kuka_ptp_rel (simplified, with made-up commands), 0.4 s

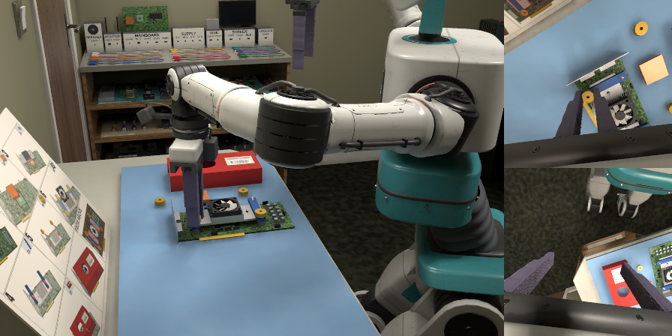R joints 145 38 -106 106 -44 98 -115, 339 -155 1126, 0 0 -100, 0 100 0, 128. L joints 107 53 -104 102 -80 87 55, 462 271 907, 0 0 -100, 14 -99 0, 20. Torso joints 298. Base. Camera 137 1061 1393, 24 -88 -41, -97 -26 0

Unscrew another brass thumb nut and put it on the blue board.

R: PTP_REL {A1 -0.03, A2 0.04, A3 -0.02, A4 0.09, A5 -0.04, A6 -0.07, A7 0.02}
L: PTP_REL {A1 1.61, A2 -0.46, A3 -2.07, A4 -0.32, A5 0.94, A6 -0.90, A7 48.01}
L: GRIP(12.2)
